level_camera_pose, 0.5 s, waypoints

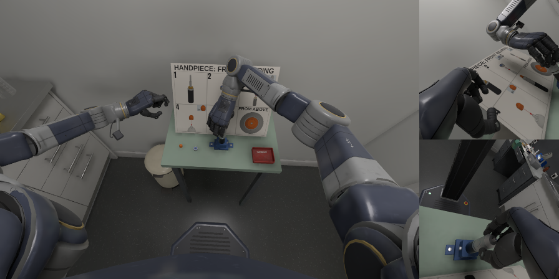R 54 574 394, 0 100 1, -48 0 -88, 23, tips 16 27 124, 21 66 126, 4 65 125, -12 59 122, -28 61 109. L -174 530 465, 62 71 34, -62 71 -34, 16, tips 17 -25 106, 17 -69 108, 6 -43 75, -10 -40 66, -22 -39 59. Base. Head 3 58. Camera 692, 0 85 52, 100 0 0
R514644348500600501452500412023t500500500i500500500m500500500r500500500l500500500 L456633366562571534438571466016t500500500i500500500m500500500r500500500l500500500 B500500500 E500500

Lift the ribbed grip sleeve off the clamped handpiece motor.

R513644348500600500452500412030t499497500i500505499m500504500r500512500l500511500 L457632366562571534438571466016t501500500i501500500m500500499r500500499 E498499
